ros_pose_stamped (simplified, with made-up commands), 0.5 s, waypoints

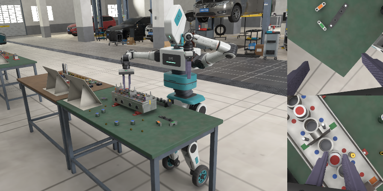R 414 -278 159, 18 17 -97, 70 -71 0, 33. L 330 333 351, 0 0 -100, -71 -71 0, 128. Base. Camera 1667 1447 763, -61 -73 -30, -76 65 -5
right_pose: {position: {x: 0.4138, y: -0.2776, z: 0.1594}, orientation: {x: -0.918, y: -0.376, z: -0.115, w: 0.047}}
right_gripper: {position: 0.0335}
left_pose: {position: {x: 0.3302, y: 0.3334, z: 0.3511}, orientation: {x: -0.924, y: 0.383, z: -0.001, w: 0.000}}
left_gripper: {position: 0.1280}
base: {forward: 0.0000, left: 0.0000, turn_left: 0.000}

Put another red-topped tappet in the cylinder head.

right_pose: {position: {x: 0.4146, y: -0.2806, z: 0.1539}, orientation: {x: -0.918, y: -0.376, z: -0.115, w: 0.047}}
right_gripper: {position: 0.0235}
left_pose: {position: {x: 0.3302, y: 0.3336, z: 0.3510}, orientation: {x: -0.925, y: 0.380, z: 0.000, w: -0.002}}
base: {forward: -0.0001, left: 0.0000, turn_left: 0.000}
